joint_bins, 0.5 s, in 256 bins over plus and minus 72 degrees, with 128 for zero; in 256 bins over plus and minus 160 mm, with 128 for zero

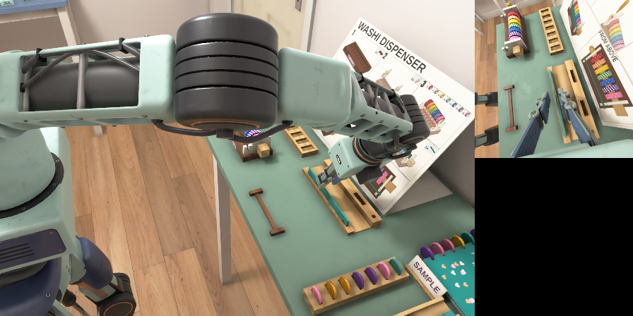R joints 42 71 48 77 -23 53 88, 604 -11 70, 0 48 -88, 100 0 0, 22. Torso joints 442. Base. Camera 212 -503 672, 25 70 -67, 94 -34 0

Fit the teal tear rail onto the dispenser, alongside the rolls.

128 129 127 127 128 128 127 40 128 128 128 128
